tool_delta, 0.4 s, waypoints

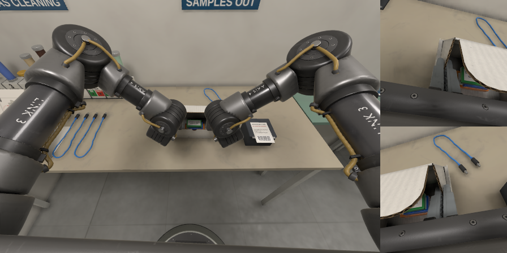R 119 477 462, 0 53 85, 100 0 0, 2. L -78 476 469, 6 53 85, 100 -1 -6, 3. Base. Head 2 49. Camera 592, 0 76 65, 100 0 0

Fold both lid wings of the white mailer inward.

R500500500498500499498 L502496475499500499515 B500500501
